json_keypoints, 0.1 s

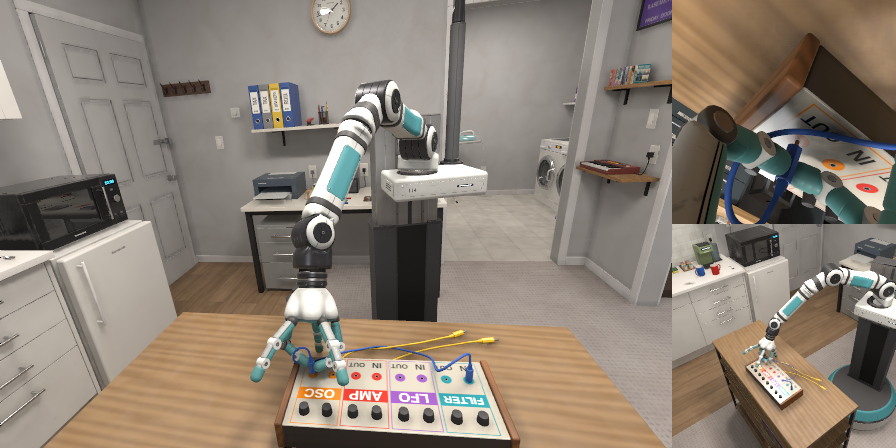R 703 -428 65, 48 -12 -87, 45 89 12, 76, tips 0 -6 128, 112 -36 129, 2 15 133, -69 95 130, -110 -36 130. Base. Camera 1172 -396 505, -94 7 -33, 10 99 -7
{"arm": {"points": [646.1, -412.9, 169.2, 681.8, -470.4, 59.0, 725.1, -385.1, 70.7], "thumb": [0.0, -6.3, 127.8], "index": [112.1, -36.4, 129.1], "middle": [1.9, 15.2, 133.3], "ring": [-68.8, 94.6, 129.7], "little": [-109.8, -35.6, 130.5]}, "base": [0.0, 0.0, 0.000]}

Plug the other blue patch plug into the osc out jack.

{"arm": {"points": [645.2, -412.2, 164.7, 683.9, -462.8, 55.2, 720.4, -390.8, 65.0], "thumb": [0.0, 2.7, 119.9], "index": [111.8, -36.3, 129.4], "middle": [-0.5, -2.8, 121.0], "ring": [-68.9, 94.6, 129.6], "little": [-111.7, -36.2, 128.7]}, "base": [0.1, 0.0, 0.000]}
